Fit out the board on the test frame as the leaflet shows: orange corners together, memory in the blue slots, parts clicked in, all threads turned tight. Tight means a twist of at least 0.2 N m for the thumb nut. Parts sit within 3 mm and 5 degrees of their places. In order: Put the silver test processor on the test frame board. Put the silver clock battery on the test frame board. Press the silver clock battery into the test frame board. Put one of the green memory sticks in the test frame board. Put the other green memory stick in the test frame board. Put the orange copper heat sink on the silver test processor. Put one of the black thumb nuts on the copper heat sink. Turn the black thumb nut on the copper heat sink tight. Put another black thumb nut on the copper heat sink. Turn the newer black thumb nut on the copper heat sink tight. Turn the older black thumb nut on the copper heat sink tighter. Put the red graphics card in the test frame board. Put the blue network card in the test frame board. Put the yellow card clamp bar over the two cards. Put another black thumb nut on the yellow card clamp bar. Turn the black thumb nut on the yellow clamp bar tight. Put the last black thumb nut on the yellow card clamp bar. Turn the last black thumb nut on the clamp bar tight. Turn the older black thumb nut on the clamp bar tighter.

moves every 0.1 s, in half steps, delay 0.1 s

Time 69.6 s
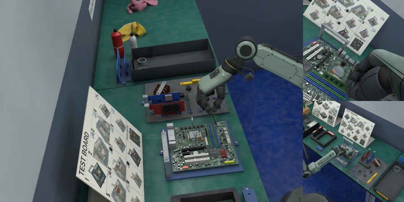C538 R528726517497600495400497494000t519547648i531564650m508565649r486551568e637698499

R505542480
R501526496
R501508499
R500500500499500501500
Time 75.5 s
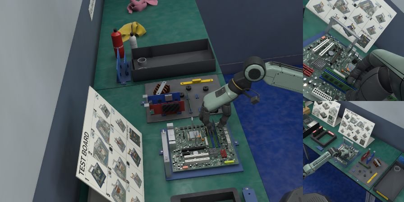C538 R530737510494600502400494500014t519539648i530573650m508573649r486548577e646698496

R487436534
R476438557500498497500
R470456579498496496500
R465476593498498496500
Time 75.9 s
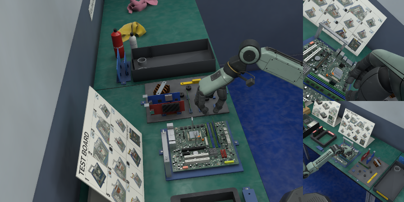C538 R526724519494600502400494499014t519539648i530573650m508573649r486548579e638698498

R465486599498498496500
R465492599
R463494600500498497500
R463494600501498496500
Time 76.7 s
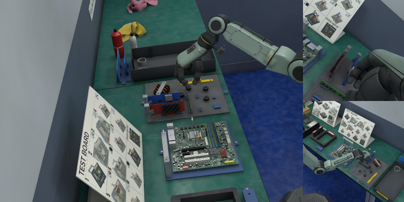C538 R511722563500600500400500495014t519539648i530573650m508573649r486548579e610689520

R488544536
R496538513
R499520501
hold
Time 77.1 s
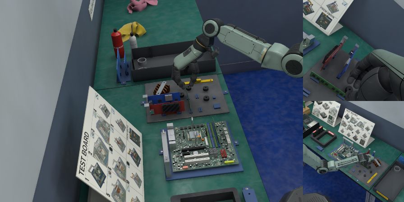C538 R508730570501600499400501495014t519539648i530573650m508573649r486548579e606686525

hold
hold
R500516500t500501500i500499500m500499500
R500532500t501503500i500498500
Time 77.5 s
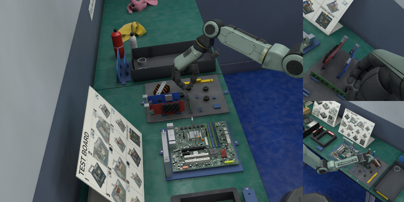C538 R508731570500600500400500495014t519539648i530573650m508573649r486548579e606686525

R500538500t500500501i500499500
R500536500t500501500i500499500
R500528500t500499500i500501500
R500518500
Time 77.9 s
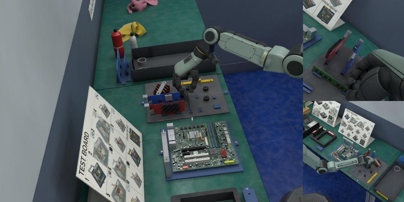C538 R508739570500600500400500495012t519541649i530571650m508572649r486548579e606687525

R501510499
hold
R500500500
hold
Rt500501500i500498500m500499500
Rt500504500i500495500m500496500
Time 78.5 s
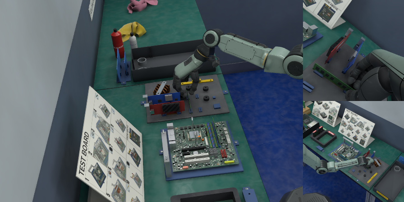C538 R508741570500600500400500495013t519540648i530572650m508572649r486548579e607687524

hold
Rt500504500i500495500m500496500
Rt500504500i500495500m500496500
Ri500495500m500496500
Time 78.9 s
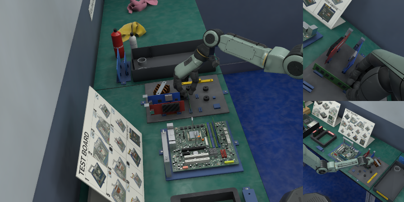C538 R508741570500600500400500495005t520544648i530567650m508568649r486548579e607687524

Rt500504500m500496500
Rt500502499i500498499m500500499
Rt501508497i499496498m500498498r500500498
Rt501514495i498493497m500496497r500500496
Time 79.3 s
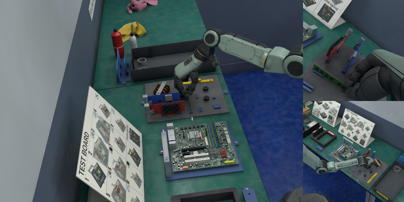C538 R508740570500600500400500495000t520545649i531564651m508565650r486548579e607687524

R500496500t501515495m500494497
R500478500i498492497r500500496
R501458499r500500497
R504440490r500500497
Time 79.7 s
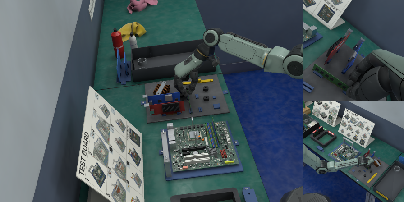C538 R508739570500600500400500495000t520547648i530564650m508565649r486548575e607687524

R508434474r500501497
R515454446497500500500
R524480419r500501497
R528496409496500499500
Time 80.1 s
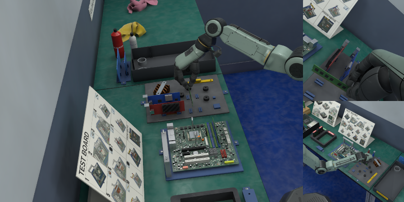C538 R510726564499600500400499495000t519547648i530564650m508565649r486549571e609688521

R528502406r500501497
R528504406494500500500
R528504409
R528504409494500500500t502513496r500502499
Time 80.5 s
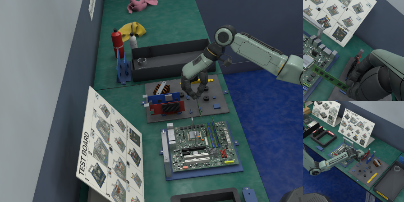C538 R516726543499600497400499496000t519547648i530564650m508565649r486550568e619694510

R527506410
R524514419
R521524431497498500500
R513534457
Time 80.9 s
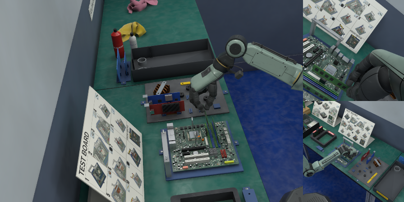C538 R522728524499600496400499496000t520547648i530564650m508565649r486552567e629697502

R507536481497500500500
R503524494
hold
hold
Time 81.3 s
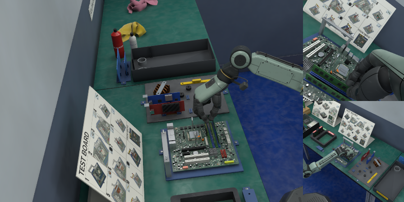C538 R524734517499600494400499495000t520547648i530564650m508565649r486552567e634697500

hold
R497506500497502497500
R494510500496504493500
R494510500
R497508500499502499500
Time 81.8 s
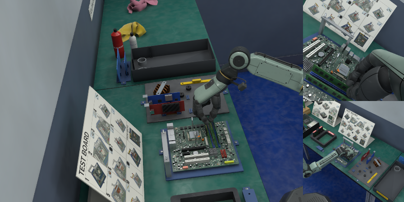C538 R524736517501600492400501497000t520547648i530564650m508565649r486552567e632697500

R503506500
hold
R503502500
R503502500
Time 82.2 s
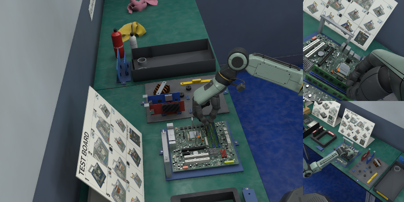C538 R524737517502600492400502498000t520547648i530564650m508565649r486552567e632697500

R503502500
R501502501
R500502503503500500500
R499502501504500501500
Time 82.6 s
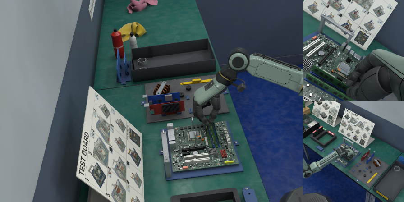C538 R524737517502600492400502498000t520547648i530564650m508565649r486552567e633697500

R499502499506500500500
R499502499506500500500
R500500497507500501500
R500500497507500501500
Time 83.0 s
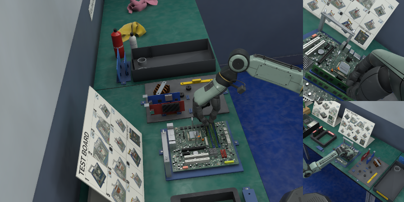C538 R524738517502600496400502498000t520547648i530564650m508565649r486552567e633697500

R500502497507500501500
R500502497508500500500
hold
hold
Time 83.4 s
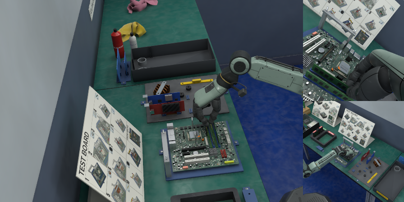C538 R524738517501600502400501498000t520547648i530564650m508565649r486552567e634698499

Rt503517493i498491496m499493497r500499500
Rt504526488i497486494m498489494r500499501
R500504500503500500500t504528487i497485494m498487494
R499508499507502498500t504529487m499487494
R500512497
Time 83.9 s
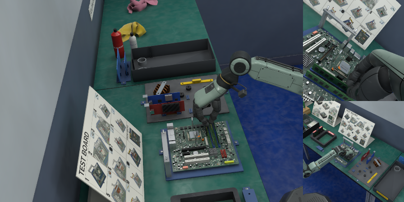C538 R524738517501600503400502498000t520548648i530563650m507565649r486551568e634698499

R500516500m500488494r500501499
R500522500t505529487
R501524499
R501528499501500499500
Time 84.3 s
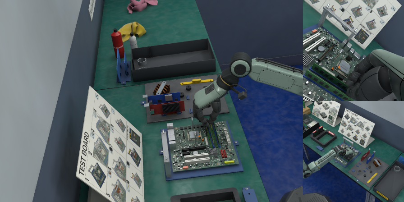C538 R524738517501600505400501499000t519547648i531562650m508564649r486552567e634697499

R500532500
hold
R500530500
R500518500
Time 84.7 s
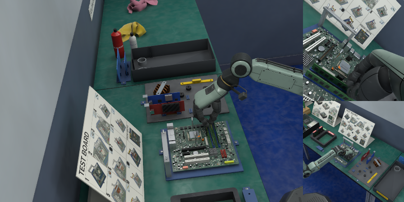C538 R524738517501600505400501499000t519547648i531562650m508564649r486552567e635697499

R500506500
R500500500
R500496500
R500496500
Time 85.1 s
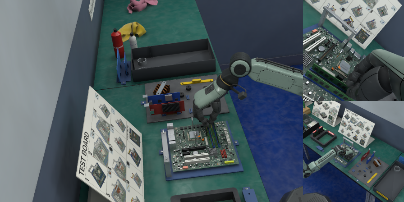C538 R524738517502600505400502499000t520547648i531563650m508564649r486552567e635698499

Rt503529487m499487493
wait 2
R497498500t502515495i498493497m500493497
R494496500t501500500i500499500m500499500
R493496499t500499500i500501500m500501500
R493492499
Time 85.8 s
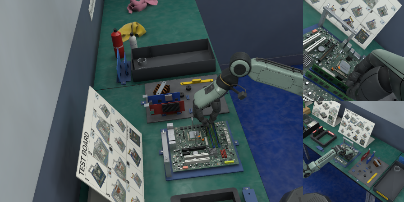C538 R524738517502600505400502499000t520546648i531563650m508564649r486552567e634698499

R496482499t500501499i500502500m500502500
R497472500t500501499i500502500m500502500
R500476500t500498499i500506500m500506500r500500501
Rt500496500i500508500m500506500r500498505
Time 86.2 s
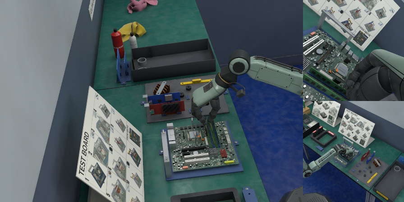C538 R523734517502600505400502499001t520544648i531564650m508566649r486552567e633697499

Rr500499506
Rr500499506
R500494500t500498500i500502500m500503500r500499506
R500466500t500494500i500505500m500506500r500498505
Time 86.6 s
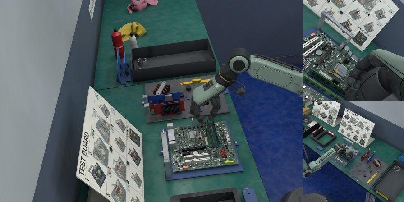C538 R523734517502600505400502499012t519541648i531572650m508571649r486551573e633697499

R496438504t500491500i500508500m500509500r500498505
R481434529500504500500t500489500i500511500m500510500
R463444556499508499500t500489500i500511500m500511500
R450468576497512500500t500489500i500511500m500511500
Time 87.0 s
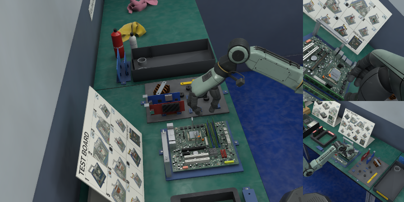C538 R521723519501600506400501500028t519532648i531580650m508580649r486548579e628697501

R442490588497514500500t500489500i500511500m500511500
R438500592497516500500t500488500i500511500m500511500
R438500592499516501500t500489500i500510500m500510500
R440502592500514503500i500507500
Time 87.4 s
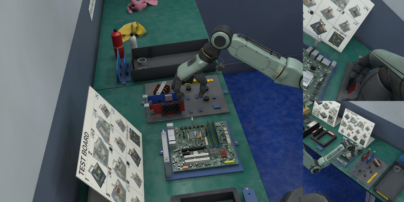C538 R509719538502600503401502510056t519519648i531594650m508594649r486548580e612692509

R440502592500514503500
R440500592500516503500
R438500592500516503500
R438502592500516503500
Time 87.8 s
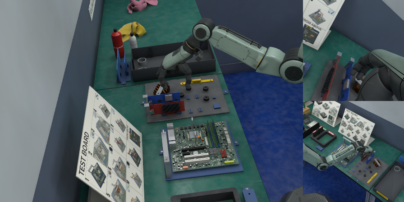C538 R496719558502600501402502521069t519512648i531600650m508600649r486548580e599685519

R440506589500514503500
R450524576502512504500
R462542558502510504500
R480550530
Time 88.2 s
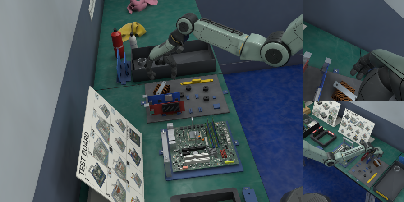C538 R483721577501600499405502531070t519512648i531601650m508600649r486548580e586673530

R495548509
R501532499
hold
hold
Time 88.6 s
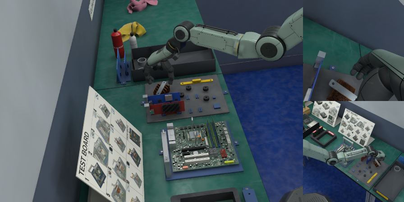C538 R480730582501600499406501534070t519512648i531601650m508600649r486548580e584670532

hold
R499518499
R500532497
R500538497501500501500
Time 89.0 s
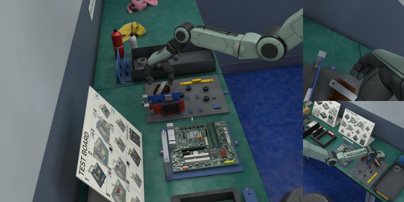C538 R480732581500600500406500534070t519512648i531601650m508600649r486548580e584671532

R500536500
R500528500
R500518500
hold
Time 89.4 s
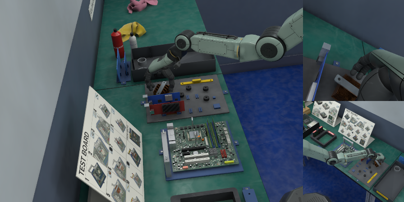C538 R480739581500600500406500534070t519512648i531601650m508600649r486548580e584670532

hold
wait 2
Rt500506500i500496500m500497500
Rt500507500i500495500m500495500
Ri500495500
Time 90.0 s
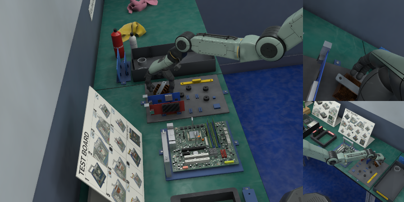C538 R480741581500600501406499534068t519512648i531600650m508600649r486548580e584670532

Rt500504500i500495500m500496500
Rt500504500i500495500m500496500
Ri500495500m500496500
Rt500498500i500495500m500496500
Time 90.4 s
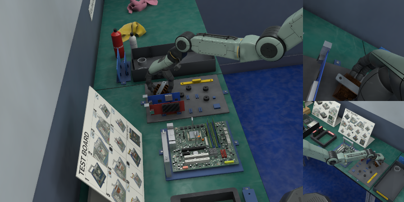C538 R480741581500600501406499534056t519519648i531593650m508594649r486548580e584670532

Ri500501500m500496500
Rt500505500i500498500m500499500
Rt501518498i499492499m500494499r500500497
Rt502530495i498486498m500488497r500500496
Rt503532493i498484497m500485496
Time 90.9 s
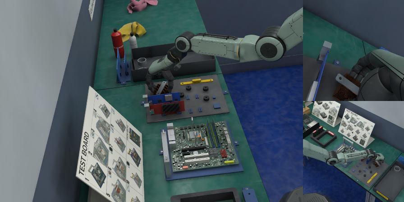C538 R480741581500600500406499534052t519520648i531591650m508591650r486548579e584670532

R500488500t503532493i498483497m499484496r500500497
R500468500t503532492r500500497
R500440500r500500497
R501416499i499483497r500501497
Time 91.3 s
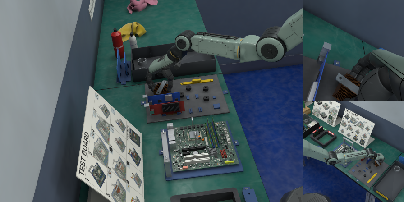C538 R480738581500600500406500534050t519521649i530590650m508590650r486549574e584671532

R507412481500498500500m500484495r500501497
R517426453500494500500
R528448427499488499500t502532492r500501497
R533466413499486499500
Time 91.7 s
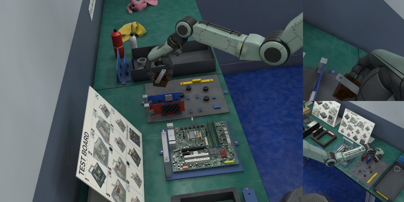C538 R482721576499600501405499532050t519521649i531590650m508590650r486549571e587675528

R535474407499486499500
R537478406499484499500r500501498
R537478406499484499500
R537480406499486499500
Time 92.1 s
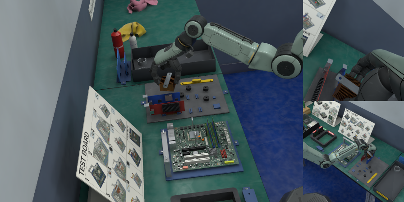C538 R490715557499600501402499521050t519521649i531590650m508590650r486551568e596683519

R537478406499486499500
R537478406497484497500
R537478406497484497500
R535478407499484499500
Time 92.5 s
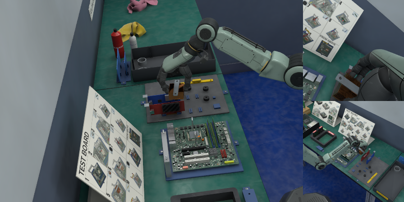C538 R498711536499600501401499511050t519521649i531590650m508590650r486551567e603688511

R535478407499484499500
R537480406499486499500
R531504417499488499500
R522544441499490499500
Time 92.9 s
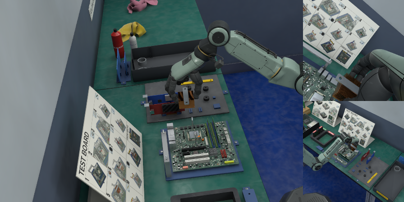C538 R506706516499600501400499500050t519521649i531590650m508590650r486551567e610692504

R513576466
R504586487
R501576499
R500558500
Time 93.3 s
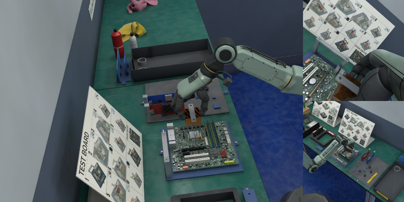C538 R509721507500600500400500495050t519521649i531590650m508590650r486551567e618695500

R501536499
hold
hold
hold
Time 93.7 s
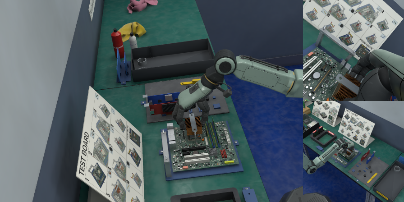C538 R509730507500600500400500495050t519521649i531590650m508590650r486551567e621695500

R500498500
hold
R503500500
R503504500503500500500
R500506500
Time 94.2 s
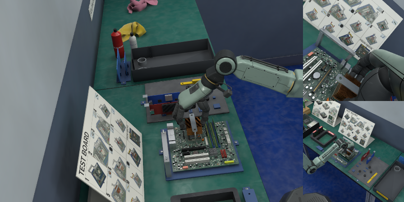C538 R509730507500600500400500495050t519521649i531590650m508590650r486551567e621695500

R500508500500500500500
R500506500
R501504499
R501504499
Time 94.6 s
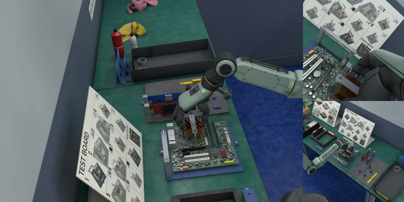C538 R509732507500600501400500495050t519521649i531590650m508590650r486551567e622696500

R501506501
R500506500
R500508500
R500512500
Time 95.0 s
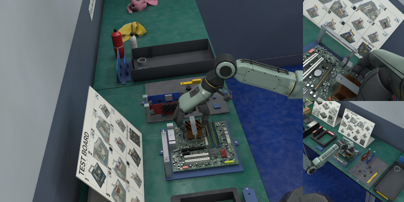C538 R509734507500600501400500495050t519521649i531590650m508590650r486551567e622696500

R501510501
hold
R501500499
hold
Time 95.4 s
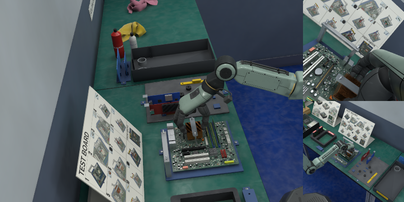C538 R509735507500600501400500495050t519521649i531590650m508590650r486551567e623696500

hold
Rt501516497i499491499m500492498
Rt501500500i500499500m500499500
Rt500499500i500501500m500501500
R500502500
Rt500501500i500501500m500501500
Rt500499500i500501500m500501500
R500500500t500496500i500505500m500505500r500500501
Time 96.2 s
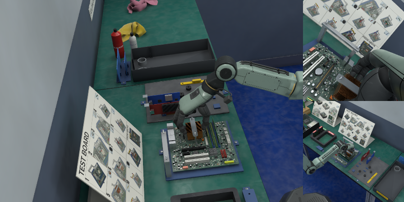C538 R509736507500600501400500495054t519519649i531592650m508592650r486551567e623696500

Rt500492500i500508500m500509500r500498506
Rt500494500i500506500m500506500
Rt501498500m500502500r500499506
Rr500499507
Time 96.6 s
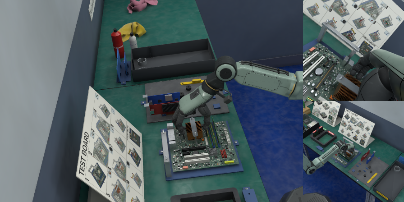C538 R509736507500600501400500495068t519512649i531599650m508600650r486549572e623696500

Rr500499506
R500488500
R500464500r500500502
R500462500
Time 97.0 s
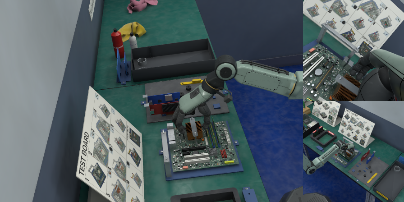C538 R509734507500600501400500495067t520513649i531599650m508599650r486548579e623696500

R500480500
hold
hold
hold
R508486527t500504500i500497500m500496500
